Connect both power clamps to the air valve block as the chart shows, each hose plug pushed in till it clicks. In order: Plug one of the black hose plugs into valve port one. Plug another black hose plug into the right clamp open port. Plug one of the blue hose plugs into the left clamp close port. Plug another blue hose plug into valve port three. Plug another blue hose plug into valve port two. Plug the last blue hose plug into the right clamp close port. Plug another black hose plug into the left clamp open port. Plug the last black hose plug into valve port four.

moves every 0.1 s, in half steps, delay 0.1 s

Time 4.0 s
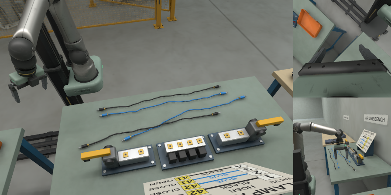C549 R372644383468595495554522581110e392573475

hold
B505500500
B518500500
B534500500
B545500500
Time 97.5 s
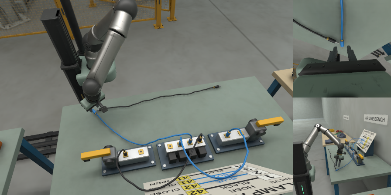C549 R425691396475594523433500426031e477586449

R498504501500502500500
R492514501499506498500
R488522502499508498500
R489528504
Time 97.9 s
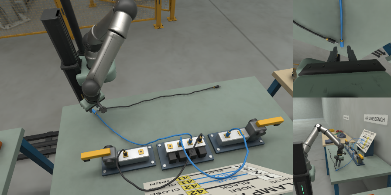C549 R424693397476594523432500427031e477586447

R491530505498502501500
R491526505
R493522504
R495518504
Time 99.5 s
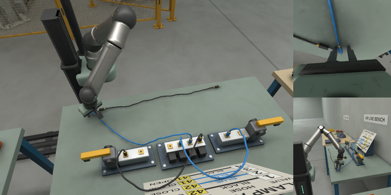C549 R419703396477594523430500429031e476591439

hold
hold
hold
R500500500500500500469
hold
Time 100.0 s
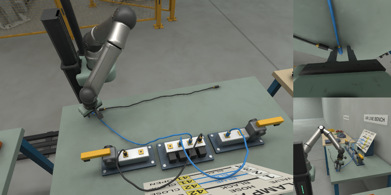C549 R419703396477595523430500429031e476591439

hold
hold
R500486500
R501462497
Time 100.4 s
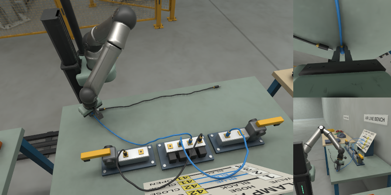C549 R419703396477594523430500429014e476591439

R503436495
R503412491499502498500
R505396484e503476541
R509388476499502498500e506482536
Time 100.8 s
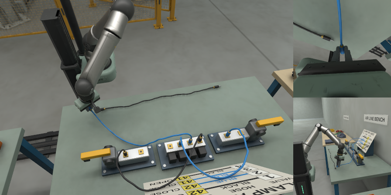C549 R420687395478595522429500429014e474585446

R515386468496504495500e495478529
R514386460493506492500e497488518
R518392452491508490500e490488508
R522394446488510489500e476480504
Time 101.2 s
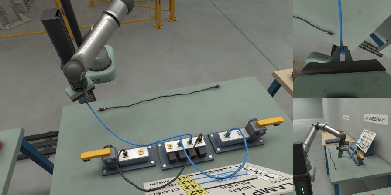C549 R423661387483597519427500432014e474581453

R525396441485512486500e468476500
R529400436482514483500e467478496
R532402430477516482500e468482492
R535406427475516481500e472486490
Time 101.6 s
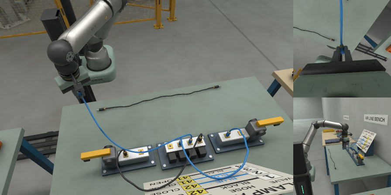C549 R429638373495600507421500439014e468576453

R541410421470516480500
R546414415468518479500
R551420412466520480500
R556428408464522480500
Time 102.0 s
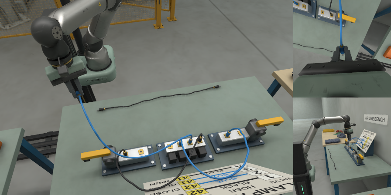C549 R438618356509598484413500450014e462574450

R560440408460522480500
R563450412458522480500
R564464420456522483500
R565482428455522485500
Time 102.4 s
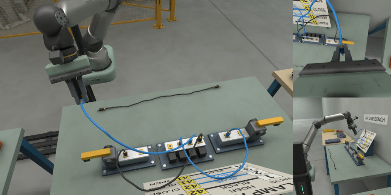C549 R451605336517587455406501466014e462575448

R564498439454524488500
R561510448454524490500
R560524459455522492500e568534541
R555538469454522494500
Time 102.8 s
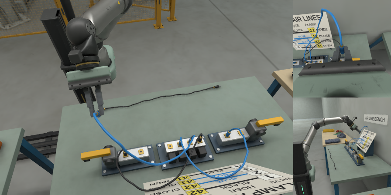C549 R465605323514566426402501482014e472578454

R551548481456520495500
R540552495468514498500
R532554502475508500500
R530558503477506499500e527524518
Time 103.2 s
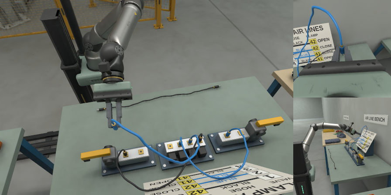C549 R475615320506542409400500494014e484585462

R531574511483506499500e564570517
R537590515487504500500e588612517
R534598520e585628520
R528606527496500499500e568626522
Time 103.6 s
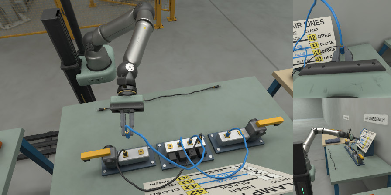C549 R482633323502531405400500498014e496599466

R522612529e554620522
R518616528e541616522
R512612523e530608522
R508602518e520600516
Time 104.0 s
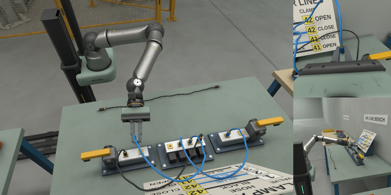C549 R487658329502529404400500497014e509626471

R504580513e512582511
R503558508
R499534503
hold
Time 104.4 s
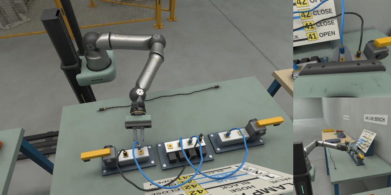C549 R488674331503530405400500497014e512645474

hold
hold
R500500500
hold
R503506501
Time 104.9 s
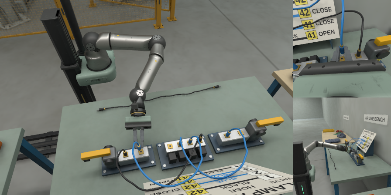C549 R488675331503530405400500497014e512646474

R507512502
R507516502
R505516503
R504518501
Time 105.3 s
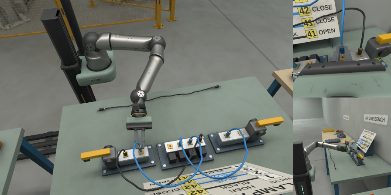C549 R489677332502530405400500498014e512648474

R503518501
R500518500
R502520499
R502524499
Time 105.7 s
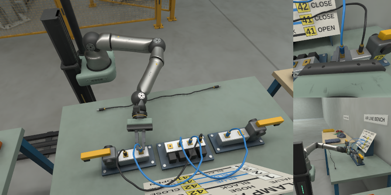C549 R489680332502529404400500498014e512652474

R502524499
R502522499
R502524499
R502524499
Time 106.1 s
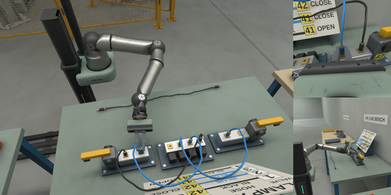C549 R489682332502528404400501498014e512656475

R502522499
R502522499
R502526499
hold
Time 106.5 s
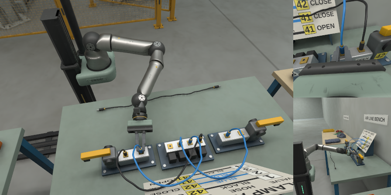C549 R489683332502527404400501498014e512657475

R502528499
R502530499
hold
hold
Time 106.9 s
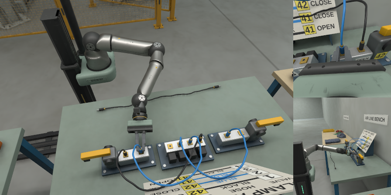C549 R489683332502526403400501498014e512659475

R502522499
R502514499
R502508499
R502504499
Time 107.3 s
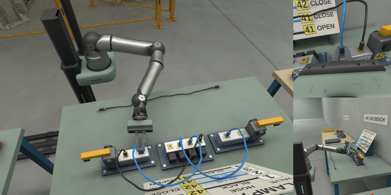C549 R489683332502527404400500498014e512657475

R502502499
R502500499
hold
hold
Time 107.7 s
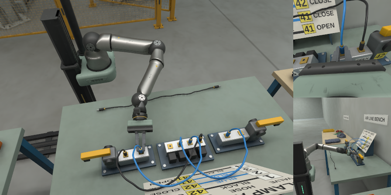C549 R489683332502529404400500498014e512655475

R502500499502500499517
hold
hold
R498500501
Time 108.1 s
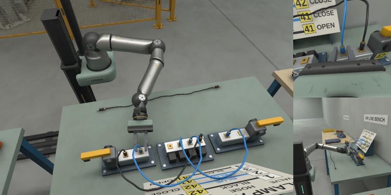C549 R489683332502530405400500498031e512653474

R498496513
R499488534
R504478558503500495500
R511468578507500489500
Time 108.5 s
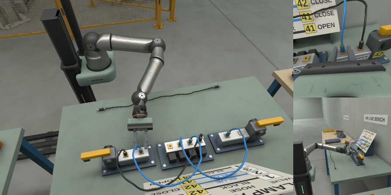C549 R489682335502530405400500498031e512652478

R520466586516500480500
R528472579525502468500
R533478567530506463500
R537482561532508462500
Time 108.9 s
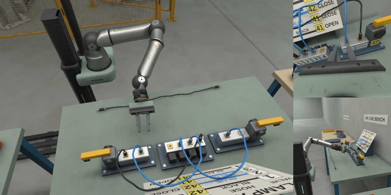C549 R493675353508540409401517499031e511628492

R543486560534508461500
R549488560534510463500
R554490562535512467500
R559490565537514467500
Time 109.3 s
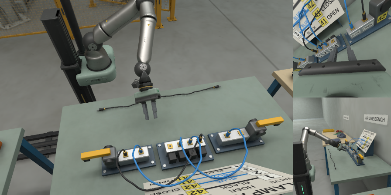C549 R503672367516558420411543513031e494592492

R566492567538514468500
R574494570537516471500
R579494573537518471500
R582498576539518472500
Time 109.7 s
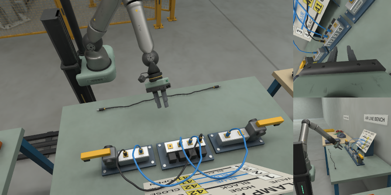C549 R518670382524573436426556537031e469569479

R586502577541518476500
R591508577541520478500
R593512579542522480500
R595516576542522482500
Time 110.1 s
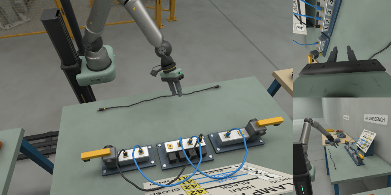C549 R537670399531584455445554563031e461566469

R596520574543522484500
R598524573544524486500
R597526571542524488500
R597530571543524490500
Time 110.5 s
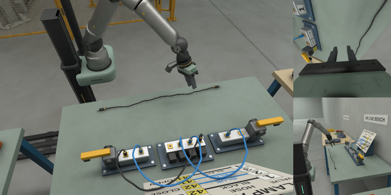C549 R558673416536591478464535586031e468572463

R596534567540524493500
R597540565536520494500
R593548560528516495500
R581552549518512498500
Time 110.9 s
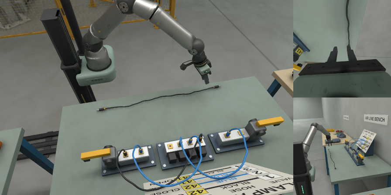C549 R580680432539592499482509598031e481584458

R563550536510506499500
R540544518
R521530506
hold
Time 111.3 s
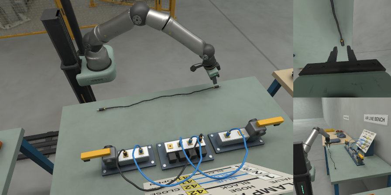C549 R594690440540592505488499599031e492597459

R502502499
hold
hold
hold
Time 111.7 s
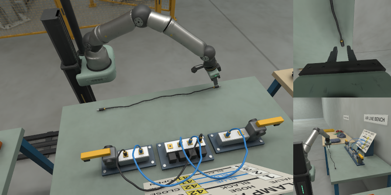C549 R596691440540592505488500599031e493599459

R504512501500494500500
R509522501500488500500
R513532500501490502500
R516532503500494500500
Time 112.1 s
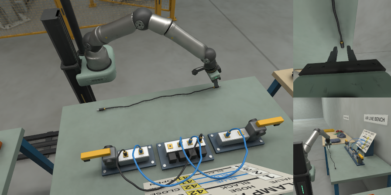C549 R597695440539592507482500598031e494601457

R516534503
R513530502
R511524501
R507518502
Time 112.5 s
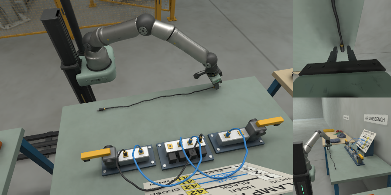C549 R600702441539592508480500598031e498608457

R503508501
hold
hold
hold
R500500500500500500469
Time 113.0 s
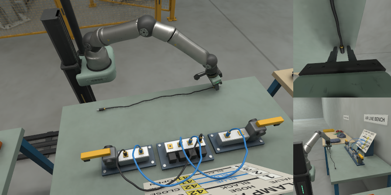C549 R601703441539592508481500598031e499610457

hold
hold
hold
R501488497
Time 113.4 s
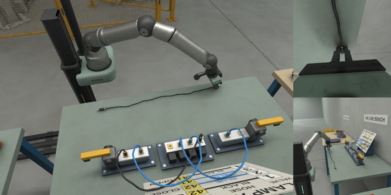C549 R601703441539592508481500598013e499610457

R500466494498498501500
R497442478494494500500
R496422455486486496500
R494422439477478493500
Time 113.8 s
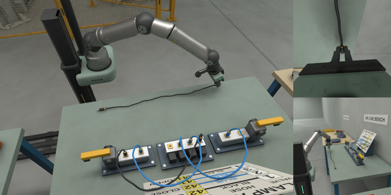C549 R600694437539592506477503597013e497607457

R494432430470470493500
R495448428464468493500
R498458429462468494500
R496462432463466495500
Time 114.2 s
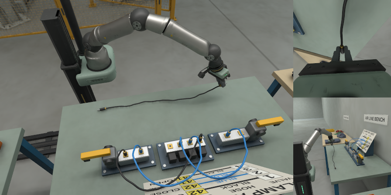C549 R599680422545589494457528586013e492600454

R496468430461468498500
R497470427460470499500
R500472429460470501500
R499476427461470502500
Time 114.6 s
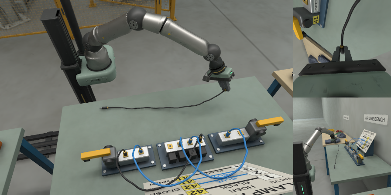C549 R598673406549585479438551560013e489598451

R499480427459470503500
R502480430460470505500
R502482430460472507500
R501488432458474508500
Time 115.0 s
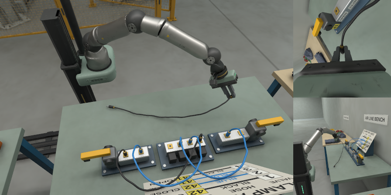C549 R598668390553578466426562526013e488599447

R504490435456474508500
R505490439458474512500
R503494440458476514500
R505496444458478514500
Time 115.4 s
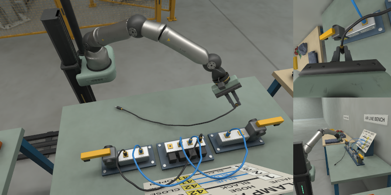C549 R599666375555569453419558490013e489603444

R506498449456478514500
R506502454457480516500
R507502458457482516500
R508506461458482518500
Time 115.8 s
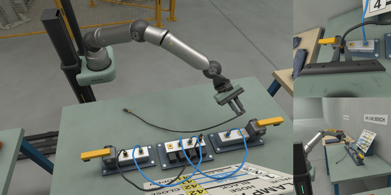C549 R600666364556559441417539460013e492609444

R508510461458484520500
R509514463458486520500
R510520467462488519500
R511526475473492515500
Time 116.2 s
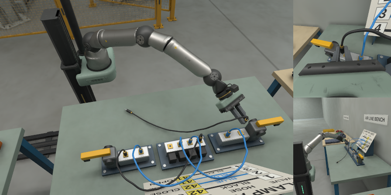C549 R602669355555547431419510442013e497617446

R507534483486496509500
R503528491494498502500
R503514497
hold
